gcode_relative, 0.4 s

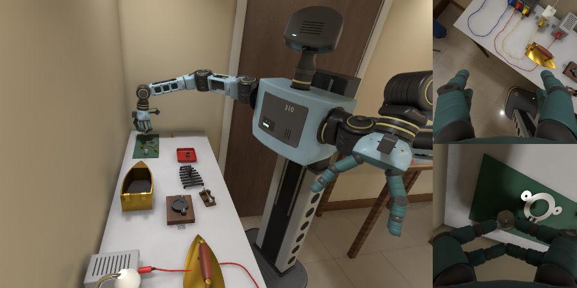R 431 -610 42, 8 0 -100, -8 100 0, 22, tips 19 -18 110, 19 21 111, -19 7 103, -19 -6 103. L 316 374 318, 42 9 -90, 27 -96 3, 112, tips 19 66 131, 19 -66 131, -19 -66 131, -19 66 131. Base. Camera 720 496 583, -51 -73 -46, -84 53 10

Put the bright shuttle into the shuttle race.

T1 G91 G1 X8.6 Y88.9 Z22.3 A-0.2 B-0.1 C-4.0 S7.3
T1 M100 (thumb) 0.0 1.1 -1.0
T1 M100 (index) 0.0 -1.5 -2.0
T1 M100 (middle) 0.0 -1.2 -0.6
T1 M100 (ring) 0.0 1.9 -2.0
